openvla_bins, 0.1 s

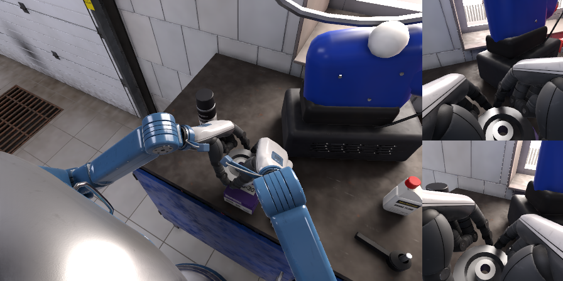R 101 78 780, -32 33 89, 51 -73 46, 76, tips 21 1 177, 21 132 178, 9 64 89, -14 60 80, -31 59 72. L 78 63 791, 49 68 54, -51 73 -46, 81, tips 19 5 177, 20 -131 178, 9 -64 89, -14 -61 80, -31 -59 73. Camera 1673, -9 -58 -81

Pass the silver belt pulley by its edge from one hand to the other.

128 128 128 128 128 128 113 128 128 128 128 128 128 128 128 128 128 128 128 128 128 128 128 128 128 128 128 128 159 129 131 127 128 124 128 128 128 128 128 128 129 128 128 128
